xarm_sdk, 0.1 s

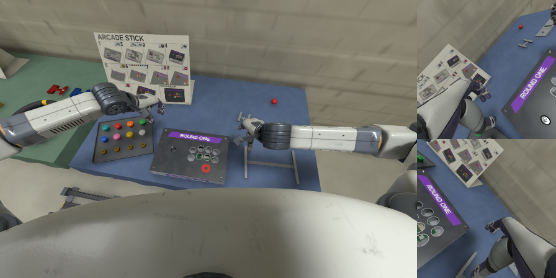R 412 -174 163, 0 0 -100, 99 14 0, 95, tips 15 -9 124, 23 101 126, 6 102 126, -10 40 66, -21 39 60. L 516 199 202, 0 0 -100, -87 50 0, 38, tips 15 -21 124, 24 -73 125, 6 -74 125, -10 -40 66, -22 -39 60. Base. Head -3 62. Camera 114 -3 728, 47 -2 -88, -5 -100 0
right.set_servo_cartesian([412.2, -174.3, 163.4, -179.8, 0.1, 98.0])
right.set_gripper_position(840)
right.move_thumb(15.1, -8.7, 124.1)
right.move_index(23.2, 100.5, 126.0)
right.move_middle(6.4, 102.0, 125.5)
right.move_ring(-9.6, 40.1, 65.7)
right.move_little(-21.4, 39.3, 59.8)
left.set_servo_cartesian([516.4, 199.1, 201.7, 179.9, 0.1, -120.1])
left.set_gripper_position(333)
left.move_thumb(15.2, -20.6, 124.2)
left.move_index(23.6, -72.9, 125.3)
left.move_middle(6.0, -73.5, 125.4)
left.move_ring(-10.0, -40.4, 66.1)
left.move_little(-21.5, -38.6, 59.6)
base.move(0.0, 0.0, 0.0)
head.move(-2.9, 61.9)

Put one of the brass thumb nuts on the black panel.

right.set_servo_cartesian([412.7, -174.3, 163.4, -179.7, 0.1, 97.9])
right.move_thumb(15.2, -8.2, 124.5)
right.move_index(23.3, 102.3, 126.1)
right.move_middle(6.4, 102.2, 125.5)
right.move_ring(-9.7, 40.0, 65.6)
right.move_little(-21.1, 39.3, 59.5)
left.set_servo_cartesian([503.7, 236.9, 158.9, 179.9, 0.2, -123.8])
left.set_gripper_position(332)
left.move_thumb(15.4, -20.3, 124.2)
left.move_index(23.6, -73.0, 125.3)
left.move_middle(6.8, -73.4, 125.0)
left.move_ring(-10.0, -40.8, 66.2)
left.move_little(-21.2, -38.6, 59.6)
base.move(0.0, -0.1, 0.0)
